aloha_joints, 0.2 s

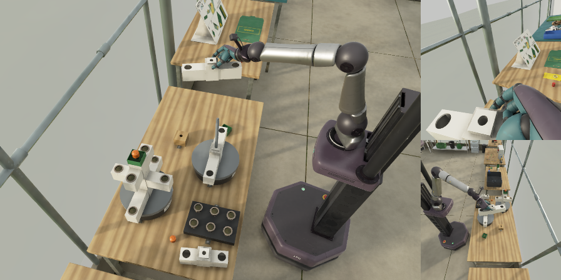R joints -30 22 -38 92 -12 15 91, 699 -21 544, 66 34 -67, 45 -89 0, 35, tips 14 13 124, 14 80 126, 6 45 63, -10 43 56, -22 41 51. Torso joints 708. Base. Camera 270 1004 1359, 24 -58 -78, -91 -41 2
[-0.522, 0.389, -0.662, 1.597, -0.206, 0.269, 1.586, 0.36, 0.014, 0.013, 0.124, 0.014, 0.080, 0.126, 0.006, 0.045, 0.063, -0.010, 0.043, 0.056, -0.022, 0.041, 0.051, 0.708, 0.000, 0.000, 0.000]

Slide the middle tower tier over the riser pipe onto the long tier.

[-0.973, 0.393, -1.001, 1.666, -0.397, 0.376, 1.938, 0.20, 0.016, 0.031, 0.123, 0.016, 0.061, 0.123, 0.006, 0.045, 0.063, -0.010, 0.043, 0.056, -0.021, 0.041, 0.052, 0.707, 0.000, 0.000, 0.000]
